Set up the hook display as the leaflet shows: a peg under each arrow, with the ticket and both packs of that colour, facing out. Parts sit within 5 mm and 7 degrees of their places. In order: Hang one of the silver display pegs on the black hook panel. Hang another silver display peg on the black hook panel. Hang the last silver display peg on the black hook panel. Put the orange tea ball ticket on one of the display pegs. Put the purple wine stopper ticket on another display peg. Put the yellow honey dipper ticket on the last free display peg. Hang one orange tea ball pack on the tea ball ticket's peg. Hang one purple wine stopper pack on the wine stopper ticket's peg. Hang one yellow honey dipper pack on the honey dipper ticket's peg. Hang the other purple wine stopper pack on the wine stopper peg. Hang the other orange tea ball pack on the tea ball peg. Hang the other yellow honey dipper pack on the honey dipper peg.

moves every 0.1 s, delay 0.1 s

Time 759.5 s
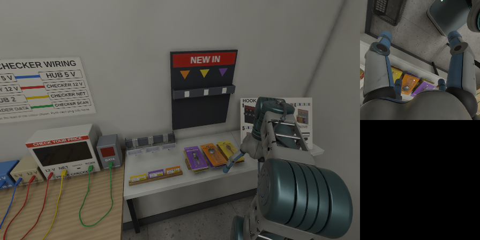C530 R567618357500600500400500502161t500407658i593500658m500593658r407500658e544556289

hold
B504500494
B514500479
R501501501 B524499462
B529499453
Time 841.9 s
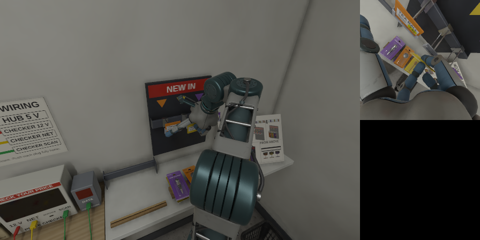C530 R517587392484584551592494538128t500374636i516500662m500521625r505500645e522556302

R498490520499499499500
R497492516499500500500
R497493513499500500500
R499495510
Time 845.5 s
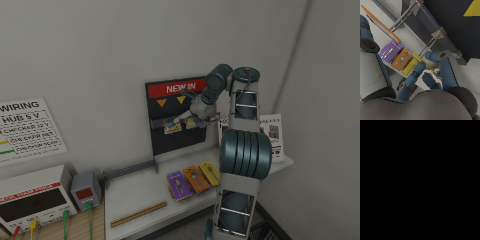C530 R517590401480587545592501539128t500374636i531500662m500521625r506500645e532558315

hold
R501499498501500500500
R501497497502500501500r499500500
R501490497504500502500i501500499
R503484496506500502500i504500498r500500499
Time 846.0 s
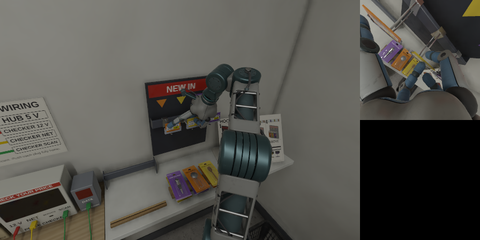C530 R517589401479586547592501539128t500374636i531500662m500521625r505500645e532558312

R509488482505500502500i506500498r501500500
R514496466504500502500i504500498
R518501456i501500498e496496453
R519503454501500501500i499500498e504501455
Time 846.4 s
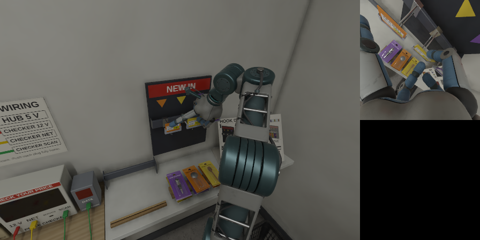C530 R521585391477581553592501539128t500374636i536500660m500521625r505500645e529556297

R518505461501499501500e509505465
R514504470e511506475
R508503481e511504485
R505502489499500500500e509502492
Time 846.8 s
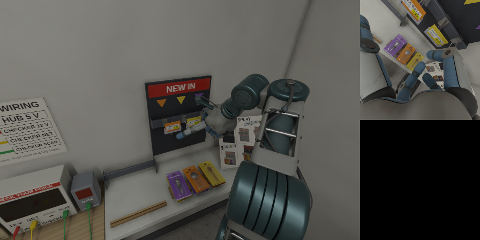C530 R528586376476580555592501539128t500374636i535500658m500521625r506500645e532558285

R502501495
hold
hold
hold
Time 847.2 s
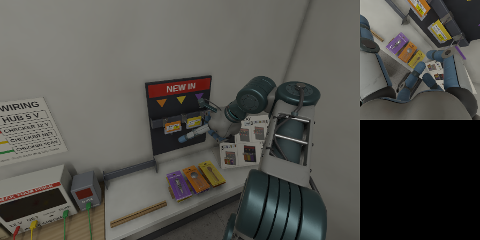C530 R529586374476580555592501539128t500374636i535500658m500521625r506500645e533558284

Rt500502501i503500500m500502504r496500503
Rt500509508i517500504m500515521r473500514
Rt500520515i538500504m500542533r442500519
Rt500527518i546500501m500560529r420500512
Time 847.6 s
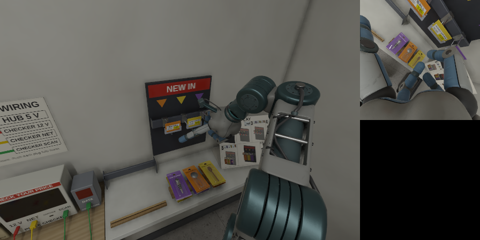C530 R529586374476580554592501539129t500377638i539500659m500524631r500500650e533558284

Rt500523514i543500496m500554515r424500500
Rt500514507m500533502r450500493
Rm500518497
hold
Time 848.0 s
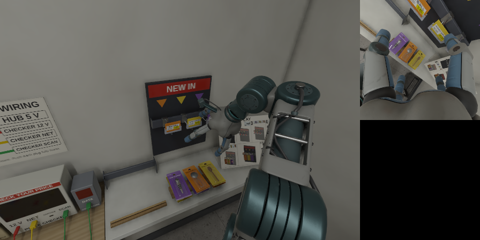C530 R528586374476580554592501539161t500405657i588500659m500585660r415500661e533558284

hold
R500510502498503500500t500512500i489500499m500490499r511500499
R498521505495507501500r512500500
R496534507493511502500t500511500i489500500m500489500r511500500
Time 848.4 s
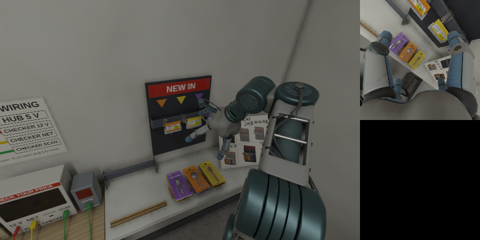C530 R528589375477581553593502537155t500414658i587500658m500587658r413500658e530558283

R496543509491514502500t500511500i489500500m500489500r511500500
R496549509490515502500t500512500i488500500m500488500r511500500
R496551509489516502500t500511500i489500500m500489500r511500500
R497552508489517502500t500511500i489500500m500489500r511500500
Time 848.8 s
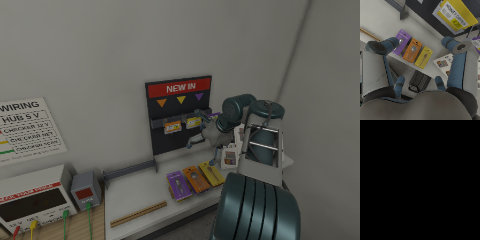C530 R527608378483587545598510518126t500428658i574500658m500573658r426500658e523557283

R497552508489517501500t500512500i489500500m500489500r511500500
R496551510489517501500t500511500i489500500m500489500r511500500
R496551510489517502500t500511500i489500500m500489500r511500500
R496551510490516502500t500505500i489500500m500489500r511500500
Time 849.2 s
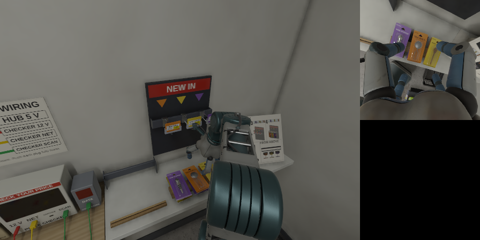C530 R525630382489594533599515491100t500442658i561500658m500561658r439500658e522556293

R496550510490515502500t500505500i495500500m500495500r504500500
R497542508491513501500t500503500i495500500m500495500r505500500
R498532507494511501500t500504499i494500499m500494499r506500499
R498520504497507501500t500513497i480500496m500480496r520500496
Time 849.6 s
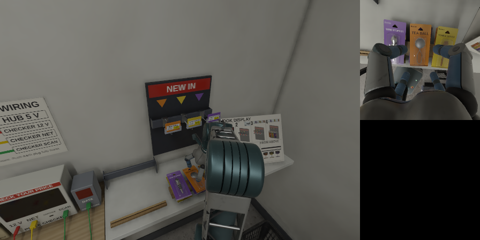C530 R524649385492597521594515470086t500448658i553500658m500553658r446500658e523557307

R499511502498504501500t500505499i493500499m500493499r507500499
R500505501t500497501i503500501m500504501r497500501
hold
Ri507500501m500507501
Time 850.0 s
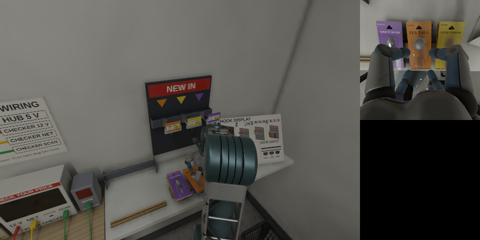C530 R524654386491598519592515464071t500454657i544500657m500544657r456500657e523558310

Rr497500500
R500501500500500499500
R499507502497499498500
R498514503494498497500
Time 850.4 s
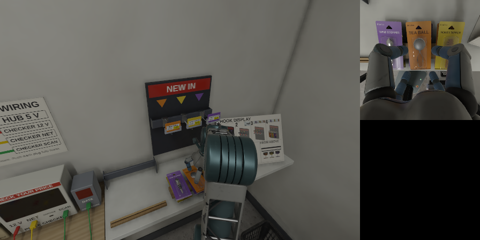C530 R524654387492598519592514464082t500449658i551500658m500550658r449500658e523558311

R498520505491497496500
R498523505490497495500
R498523505492498496500
R498521504494499497500
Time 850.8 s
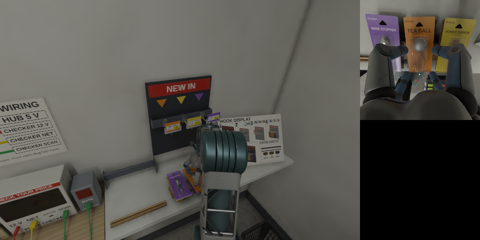C530 R523663388498600505594504466082t500449658i551500658m500551658r449500658e522562323

R499515501
R500510500498500499500
R500504500
hold
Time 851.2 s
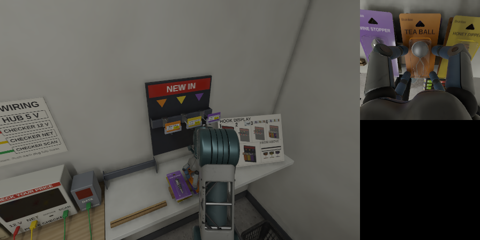C530 R523668389500600500594500467082t500449658i551500658m500550657r449500658e521565328

hold
Rt500505500i495500500m500495500r505500500
hold
Rt500505500i495500500r505500500
Rt500505500i495500500m500495500r505500500
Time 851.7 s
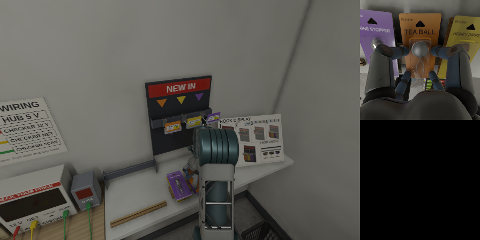C530 R523668389500600500594500467073t500454658i546500658m500547658r454500658e521565328

Rt500505500i495500500m500495500r505500500
Rt500500499i500500499m500499500r505500500
Rt500507498i488500497m500489497r511500497
Rt500515495i476500493m500477493r522500493
R500500500t500522493i467500488m500467488r531500488
R501492499501500500500m500469489r530500489
R501483498503500501500i469500489
R502478496506500502500t500519494
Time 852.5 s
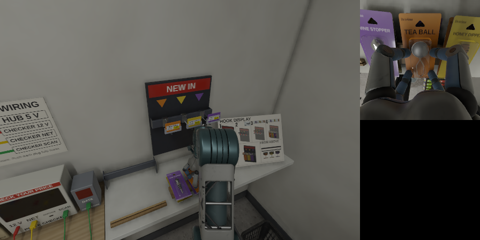C530 R523667388500600500594500467068t500457656i544500657m500544657r457500657e521564327

R502479494508500503500
R502485495506500503500
R502491497504500503500
hold
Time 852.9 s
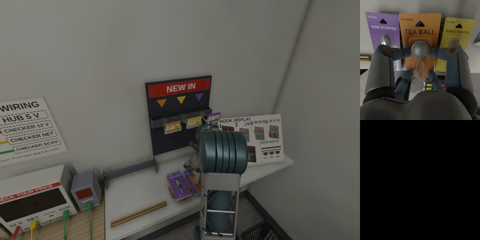C530 R523659387496599511594507467068t500457656i543500657m500544657r457500657e522560316

hold
hold
R497495497504500502500
R494489494509500504500
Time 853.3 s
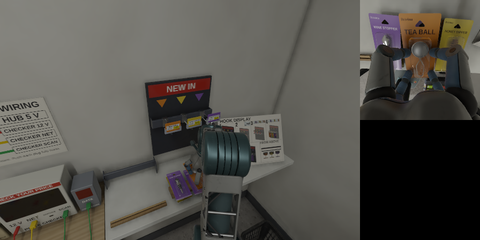C530 R523658387495599512594509467068t500457656i543500657m500544657r457500657e523559314

R491483490515500506500
R489480488518501508500
R488477487520501510500
R487477488521501511500
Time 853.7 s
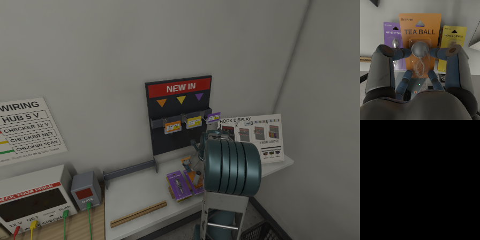C530 R519651383486593534592525471068t500457656i543500657m500544657r457500657e520556295

R486478490521500510500
R485480492520500510500e479503469
R486483496517500509500e471500486
R487486498515500507500e474498498
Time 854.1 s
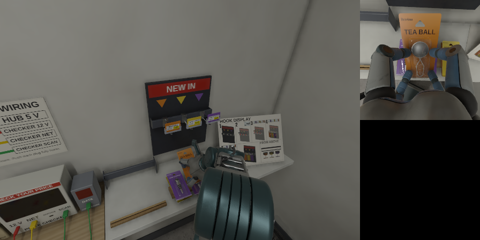C530 R513641380474575561587546481068t500457656i543500657m500544657r457500657e512557282

R489488499513500506500e482497501
R488486500515501507500
R484484501519501509500
R481483504521501510500
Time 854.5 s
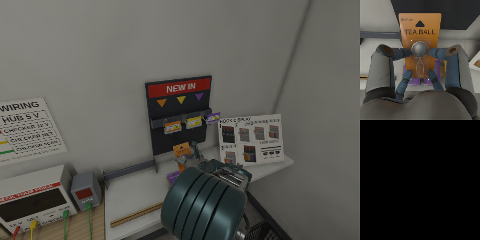C530 R507635380467557576582557492068t500457656i543500657m500544657r457500657e507556283

R480482505521501510500
R482484505519501509500
R486488505516501508500e519511515
R490492504511500505500e514511512
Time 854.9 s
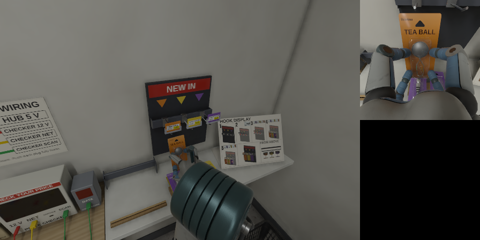C530 R499627382462528588573568510068t500457656i543500657m500544657r457500657e513558288

R494495502507500503500e508508507
hold
hold
R499500500
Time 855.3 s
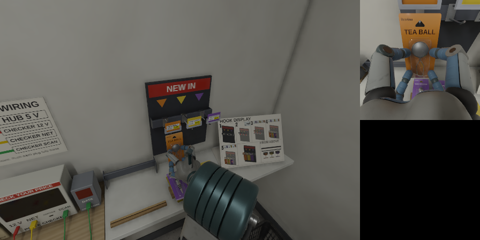C530 R496624383462519590570569515068t500457656i543500657m500544657r457500657e515560289

hold
hold
hold
R497501508502500501500t500519495m501469489
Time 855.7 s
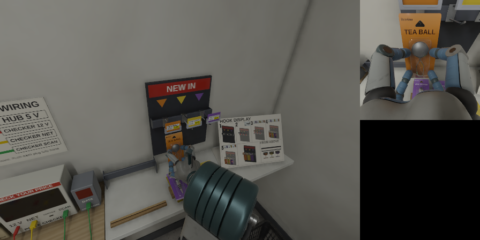C530 R496624383462519590570569515068t500457656i543500657m500544657r457500657e515560289

R493502516504500502500e506511516
R491503521506500503500m501469489e505516517
R491503521506500503500m501470489e504519518
R491505521507500503500m501470489
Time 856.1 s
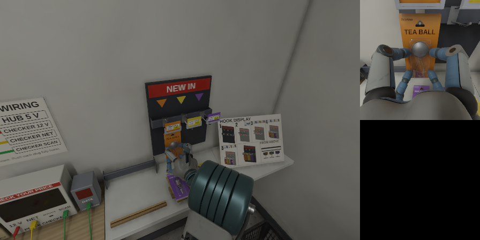C530 R493625390461512591568570520067t500457657i543500657m500544657r457500657e517564295

R491506522507500503500m501470489
R489505524508500503500m501469489
R489503526508501503500m501469489e498524526
R489503526507501503500m501469489e495526520
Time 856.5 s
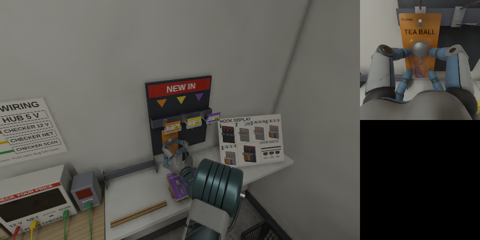C530 R488627402461499592565571528067t500457657i543500657m500544657r457500657e518576308

R490502522506500503500m501469489e494523513
R493502514504500502500m501469489
R497501508503500501500m501469489
R499501503m501469489
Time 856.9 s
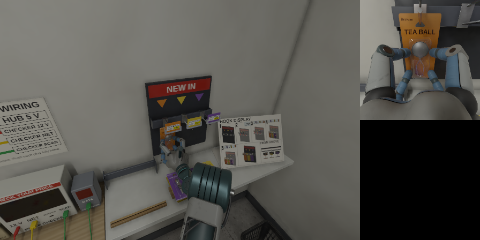C530 R485628409461492592563570533067t500457657i543500657m500544657r457500657e517583313

R500500501m502469489
Rm502469489
Rm502469489
Rt500514496i476500492m501477492r522500493
Rt500505499i492500498m500492498r508500498
Rt500499500i501500500m500501500r499500500
Rt500497500i503500500m500503500r497500500
Rt500495500i505500500m500504500r495500500
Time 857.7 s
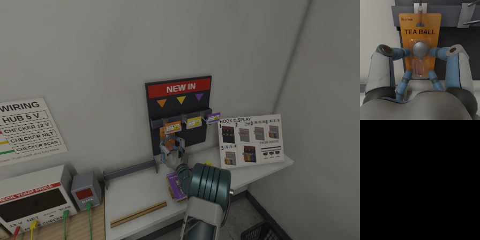C530 R485628409461492592563570533072t500455657i546500657m500546657r455500657e517584313

Rt500486500i514500500m500514500r486500500
Rt500485500i515500500m500515500r484500500
Rt500491500i509500500m500509500r490500500
Rt500498500i502500500r497500500
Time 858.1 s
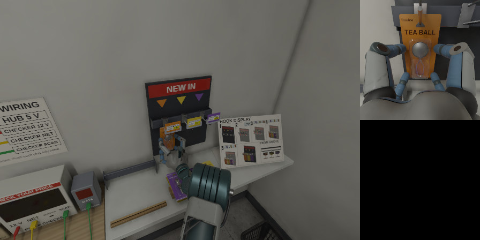C530 R485628409461492592563570533100t500441657i559500657m500559657r441500657e517584313

Rm500499500
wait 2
R504501491498501499500t500505500i495500500m500495500r505500500
R508501481495501498500
R512501472490500496500t500505500i495500500m500495500r505500500e501472470
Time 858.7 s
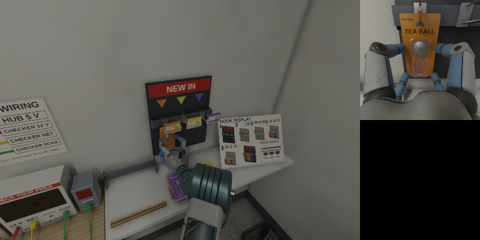C530 R486629406461494592564570531094t500444657i556500657m500557657r443500657e517583312

R513504469484500493500t500504500i495500500m500495500r505500500e495461460
R514506467479500491500t500507500i488500499m500488499r512500499e488456453
R514507468477500490500t500502500i498500500m500497500r503500500
R513510473475500490500t500511498i484500497m500484497r516500497
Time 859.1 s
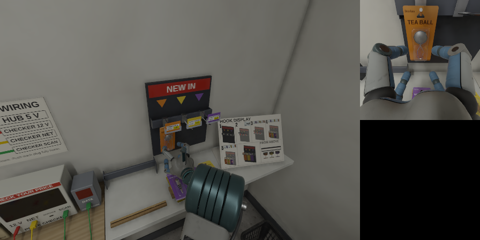C530 R492631392462524590572568512078t500451657i547500657m500547657r453500657e513564292

R511513478475500490500t500499501i503500501m500503501r497500501
R509515484475500489500t500497501m500505501
R508515489475500489500
R507515492476501489500
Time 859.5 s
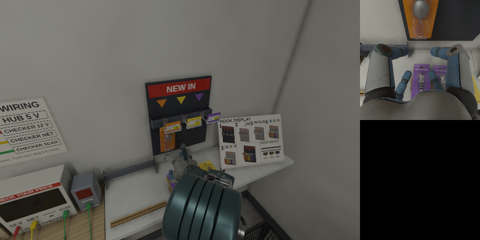C530 R496638384468558575581558490080t500450658i549500658m500549658r451500658e506558282

R505517493476501489500i502500500r498500500
R504517494476500489500
R505517495476500490500
R504517495477500490500
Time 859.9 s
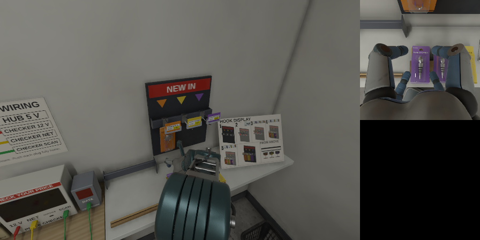C530 R499646380479584550588538472083t500449658i550500658m500551658r449500658e504558285

R504517495478500490500
R503514495481500491500
R502511496485500494500
R501507497490500496500
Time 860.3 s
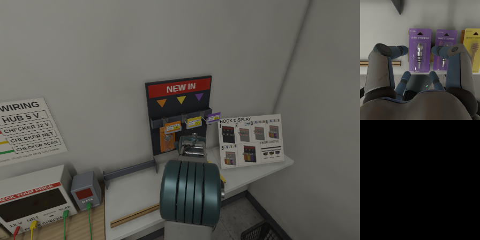C530 R500652378489596527591520465083t500449658i551500658m500551658r449500658e503560294

R501504499495500497500
R501502500498500499500
hold
R500500500
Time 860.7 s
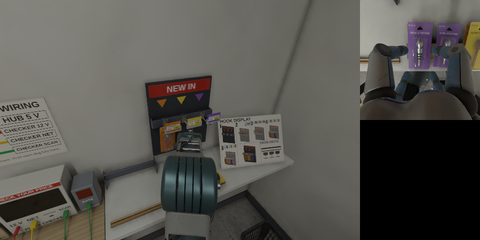C530 R501654377492598519592515463083t500449658i551500658m500551658r449500658e503561298

hold
hold
hold
R499507501497501498500
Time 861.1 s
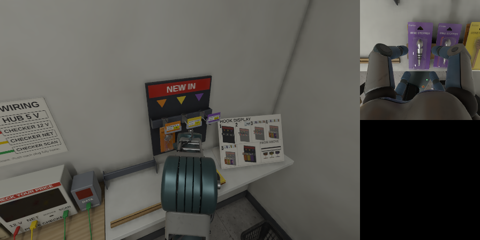C530 R500654377492598520592515463083t500449658i551500658m500551658r449500658e503561298

R498515503493501497500
R497521505491502496500
R497524505490502496500
R497523503491502497500e495517525
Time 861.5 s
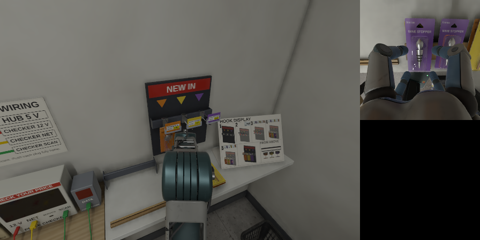C530 R500662378497600507591505460083t500449658i551500658m500551658r449500658e502566308

R498521502493501498500
R499516501496500498500
R500510501
R500504501
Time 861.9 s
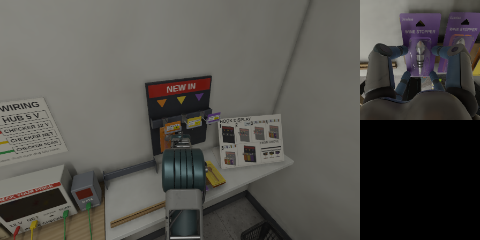C530 R499669379500600500591500459083t500449658i550500658m500551658r449500658e500570314

R500502500500500500500
hold
hold
Rt500505500i495500500m500495500r505500500
hold
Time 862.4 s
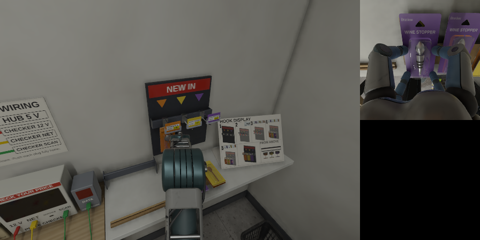C530 R499669379500600500591500459082t500450658i550500658m500550658r449500657e500571315

Rt500505500i495500500
Rt500505500i495500500m500495500r505500500
Rt500505500i495500500m500495500r505500500
Rt500500499i499500500m500495500r505500500
Rt500504499i493500499m500493499r506500499
Rt500513497i481500495m500481495r518500495
Rt500520494i469500489m500471490r529500490
Rt500521493i468500488m500469488r531500489
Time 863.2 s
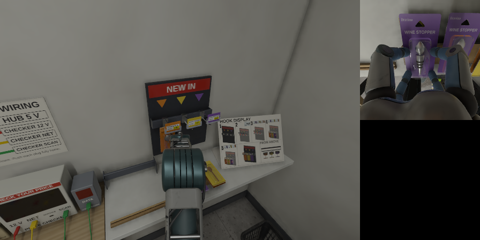C530 R499669379500600500591500459068t500457657i544500657m500544657r456500657e500571315

R500497499
R501488498501500501500m500470489
R502480497504500502500
R502478494508500503500
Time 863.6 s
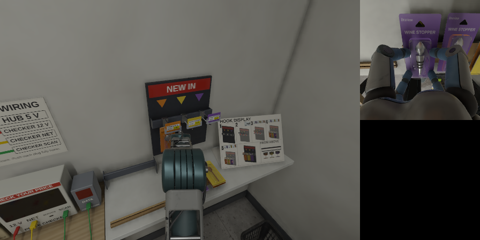C530 R500664378499600503591502459067t500457657i543500657m500543657r457500657e501568311

R502482494508500503500
R502487496505500503500
R501494499502500502500
R501498500
